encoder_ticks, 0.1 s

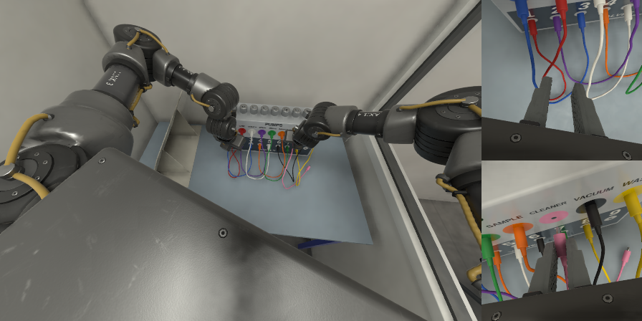R joints 92 -5 -125 80 -43 -24 -23, 631 37 1038, 54 16 -83, 30 -95 1, 12. L joints 90 38 -113 127 -70 -34 -3, 465 250 1051, 35 0 -94, 0 -100 0, 25. Torso joints 928. Base. Head 28 58. Camera 111 33 1609, 46 25 -85, 47 -88 0
3099,1990,624,2953,1558,1777,1786,12,3070,2481,767,3495,1246,1661,2008,25,928,0,0,2048,2367,2711

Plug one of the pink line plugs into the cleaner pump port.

3076,2006,627,2928,1612,1786,1695,0,3069,2482,767,3495,1246,1659,2008,25,929,0,0,2048,2367,2710
